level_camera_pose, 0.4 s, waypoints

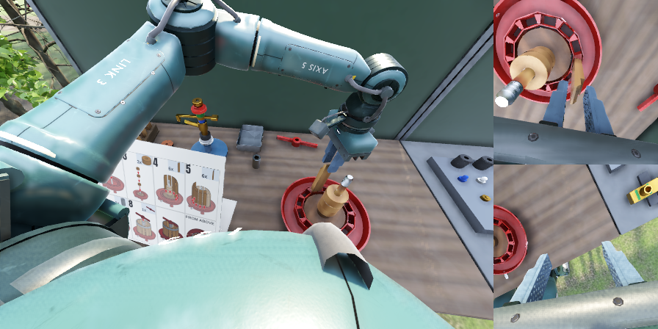R 478 224 65, 10 96 25, 93 0 -37, 66. L 209 344 289, 0 100 1, -14 -1 99, 22. Base. Head 22 50. Camera 535, 0 77 64, 100 0 0
R619556266510596525593500463066 L552586322500600501486499599022 B500500500 E500500

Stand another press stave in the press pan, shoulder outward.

L540578327500600501476499597036
